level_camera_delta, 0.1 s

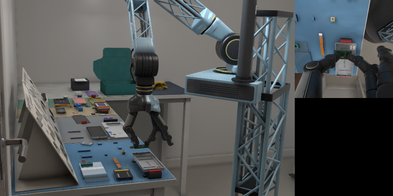R -5 444 1348, -1 100 0, 96 1 29, 20, tips 0 -23 176, 30 99 175, 0 20 178, -30 99 175. Base. Camera 1336, 1 21 98, 100 -3 0

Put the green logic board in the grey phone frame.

R514515483499500500485t500511497i500500500m500484494r500500500 B500500500
